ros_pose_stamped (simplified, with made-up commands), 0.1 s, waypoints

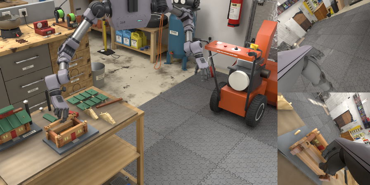R 504 -576 851, 17 -28 -95, 88 48 2, 12, tips 15 34 123, 22 61 125, 5 60 125, -12 43 56, -28 40 51. L 303 443 849, 0 0 -100, -100 0 0, 96, tips 15 12 123, 26 -105 124, 5 -106 125, -16 -106 122, -40 -102 103. Base. Camera 1870 -610 1755, -82 30 -49, 35 94 -1
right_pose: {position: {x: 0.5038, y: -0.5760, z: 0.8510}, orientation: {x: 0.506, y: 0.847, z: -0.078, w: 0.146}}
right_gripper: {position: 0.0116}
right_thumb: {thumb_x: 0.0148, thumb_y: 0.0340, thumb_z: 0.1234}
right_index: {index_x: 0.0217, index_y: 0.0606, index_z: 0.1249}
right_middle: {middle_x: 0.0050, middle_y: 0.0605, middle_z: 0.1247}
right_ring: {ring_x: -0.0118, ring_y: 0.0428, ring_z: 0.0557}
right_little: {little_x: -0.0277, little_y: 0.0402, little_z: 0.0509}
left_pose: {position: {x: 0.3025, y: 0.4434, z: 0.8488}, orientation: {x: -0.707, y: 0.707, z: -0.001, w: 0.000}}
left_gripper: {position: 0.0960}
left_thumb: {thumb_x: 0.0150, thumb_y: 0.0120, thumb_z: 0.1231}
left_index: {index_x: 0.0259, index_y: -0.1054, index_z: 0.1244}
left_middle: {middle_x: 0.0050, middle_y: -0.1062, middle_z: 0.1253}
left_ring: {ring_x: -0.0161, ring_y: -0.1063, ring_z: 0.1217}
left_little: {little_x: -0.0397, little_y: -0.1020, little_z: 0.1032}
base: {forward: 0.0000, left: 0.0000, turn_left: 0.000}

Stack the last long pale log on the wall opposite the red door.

right_pose: {position: {x: 0.5029, y: -0.5756, z: 0.8490}, orientation: {x: 0.506, y: 0.847, z: -0.078, w: 0.146}}
right_gripper: {position: 0.0007}
right_thumb: {thumb_x: 0.0199, thumb_y: 0.0670, thumb_z: 0.1074}
right_index: {index_x: 0.0197, index_y: 0.0411, index_z: 0.1166}
right_middle: {middle_x: 0.0050, middle_y: 0.0430, middle_z: 0.1157}
right_ring: {ring_x: -0.0116, ring_y: 0.0424, ring_z: 0.0561}
right_little: {little_x: -0.0274, little_y: 0.0399, little_z: 0.0511}
base: {forward: -0.0002, left: 0.0001, turn_left: 0.000}
